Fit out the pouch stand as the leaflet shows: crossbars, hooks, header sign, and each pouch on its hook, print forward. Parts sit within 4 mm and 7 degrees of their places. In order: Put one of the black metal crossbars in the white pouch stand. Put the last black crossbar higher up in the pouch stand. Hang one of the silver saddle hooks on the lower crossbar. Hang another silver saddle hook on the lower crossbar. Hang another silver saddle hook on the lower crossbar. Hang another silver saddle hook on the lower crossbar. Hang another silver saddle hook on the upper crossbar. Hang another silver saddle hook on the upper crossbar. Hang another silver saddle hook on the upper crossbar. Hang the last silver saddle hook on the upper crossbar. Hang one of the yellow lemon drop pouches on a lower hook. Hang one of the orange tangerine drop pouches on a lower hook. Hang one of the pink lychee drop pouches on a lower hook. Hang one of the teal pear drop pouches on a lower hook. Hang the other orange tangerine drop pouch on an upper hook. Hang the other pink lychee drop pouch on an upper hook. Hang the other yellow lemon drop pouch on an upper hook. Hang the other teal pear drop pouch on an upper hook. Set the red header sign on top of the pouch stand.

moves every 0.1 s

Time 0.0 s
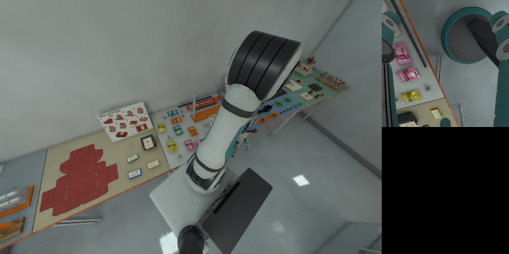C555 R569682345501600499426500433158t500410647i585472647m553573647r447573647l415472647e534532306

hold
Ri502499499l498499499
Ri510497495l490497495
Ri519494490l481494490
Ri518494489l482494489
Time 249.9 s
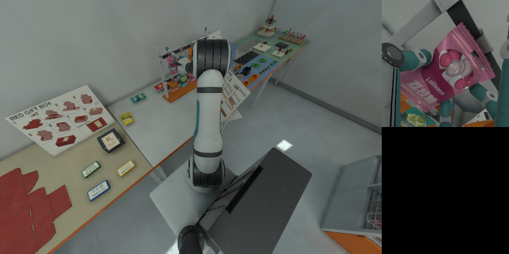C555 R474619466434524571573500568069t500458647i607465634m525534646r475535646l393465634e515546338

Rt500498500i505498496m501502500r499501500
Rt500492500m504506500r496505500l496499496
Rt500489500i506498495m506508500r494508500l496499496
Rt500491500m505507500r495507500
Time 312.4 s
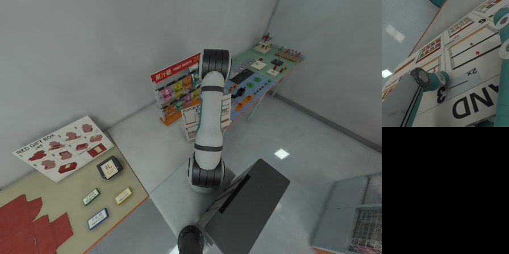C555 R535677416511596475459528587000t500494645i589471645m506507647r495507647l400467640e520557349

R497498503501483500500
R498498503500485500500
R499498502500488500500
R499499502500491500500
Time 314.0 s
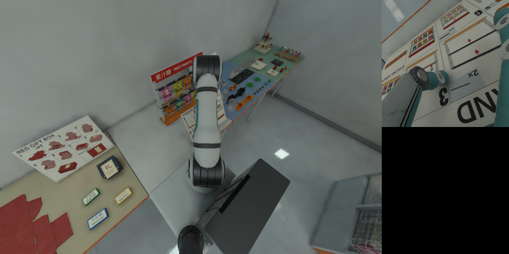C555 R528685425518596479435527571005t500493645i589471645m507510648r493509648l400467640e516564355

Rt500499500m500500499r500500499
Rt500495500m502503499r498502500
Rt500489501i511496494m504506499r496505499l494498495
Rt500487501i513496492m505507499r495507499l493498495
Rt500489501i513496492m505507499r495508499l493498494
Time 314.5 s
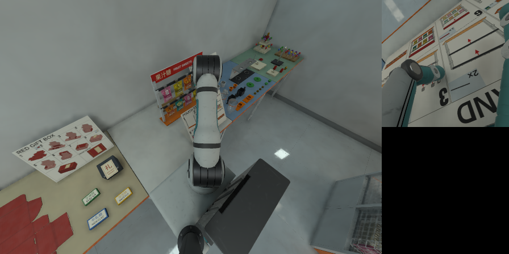C555 R528685425518596479435527571018t500482646i597469641m510514647r490513647l396466637e516564355

Rt500495501i512496492m503505500l492498493
Ri509497494r498503500l493498494
Ri507497494
hold
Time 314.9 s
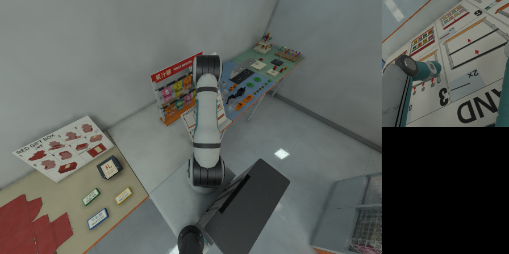C555 R528685425518596479435527571029t500477647i610464632m513519647r487519646l387464629e516564355

Ri503499497
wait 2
Ri503499497
R500498499
R498494500
R496488502
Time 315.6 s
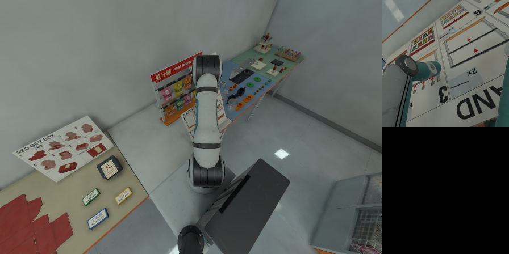C555 R527683425518596479435527571030t500477647i611464630m513519647r487519646l387464629e516564355

R493478506
R490467510t500498500m501501500r499501500
R486454513501499501500t500495500m503504500r497504500
R485447511501499503500t500492500m505507500r495507500
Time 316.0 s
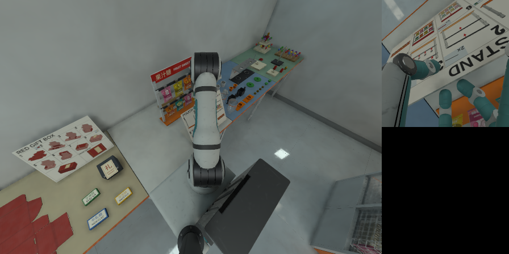C555 R523671430518596480434527571033t500475647i612464630m514520647r486520646l387464629e514561353

R488451493504499511500t500490500m507508500r494509500
R493459475507498520500t500489500m507509500r493509500
R498465463510499524500t500489500m507509500r493509500
R500470459513501523500t500489500m507510500r493509500
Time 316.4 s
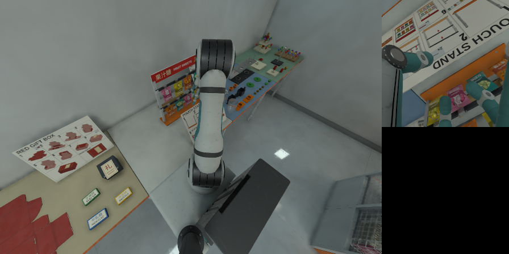C555 R519653423495599490429503571059t500462647i612464630m522530646r478530646l387464629e518546337

R499473458516502520500t500489500m507510500r493510500
R498474457517504517500t500489500m507510500r493510500
R498474457518506515500t500489500m507509500r493510500
R499475457519507512500t500491500m506508500r494508500
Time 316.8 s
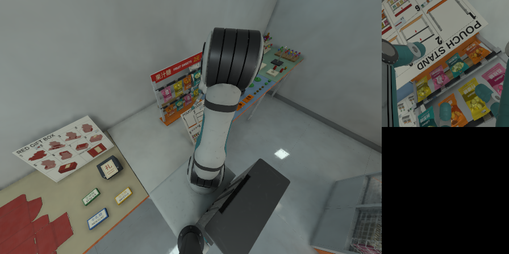C555 R517640404467592520439463570091t500446647i612464630m531543647r469543646l387464629e520531310

R499476458520508509500
R499479463518508507500
R499484471515506505500
R499490483509504502500
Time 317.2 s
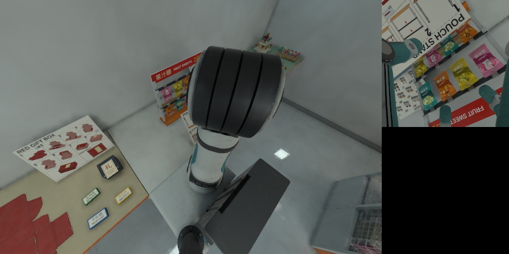C555 R517632391463581546450441563099t500443647i612464630m534547647r466547646l387464629e514527282

hold
hold
hold
hold
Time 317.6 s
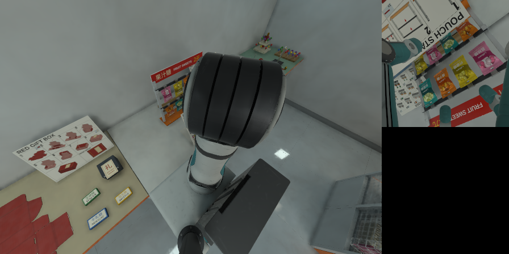C555 R517631390464580547450441563099t500443647i612464630m534547647r466547646l387464629e513528278

hold
hold
R500501501
hold
hold
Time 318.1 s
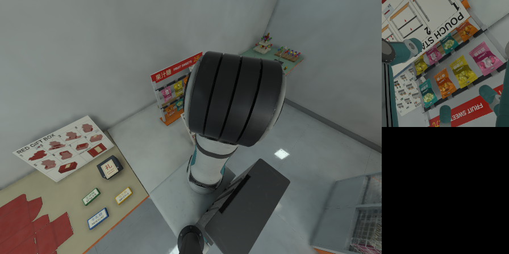C555 R516631390464581547450441563099t500443647i612464630m534547647r466547646l387464629e513527279

hold
hold
hold
hold
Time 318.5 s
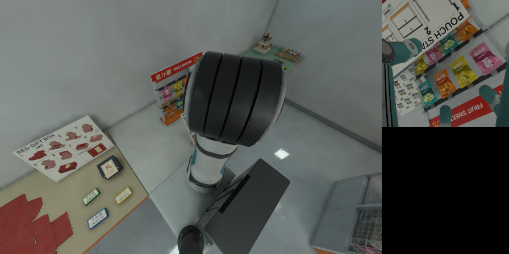C555 R516631390464581547450441563099t500443647i612464630m534547647r466547646l387464629e513527279

hold
hold
hold
hold
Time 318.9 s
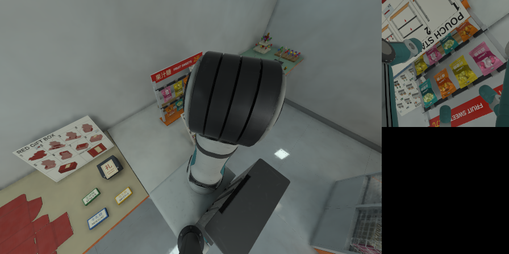C555 R516631390464581547450441563099t500443647i612464630m534547647r466547646l387464629e513527279

done
